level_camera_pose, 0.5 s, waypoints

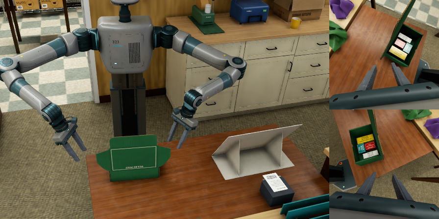R -388 1145 1239, 39 92 -3, -30 9 -95, 59. L 74 1125 1309, -31 94 -15, -71 -12 69, 54. Base. Camera 1339, 1 58 82, 100 -2 0
R403786560539592497470509405059 L518781577469594485429488569054 B500500500

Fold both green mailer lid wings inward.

R418781557550586506513500401048 L518782571452587493482498598050
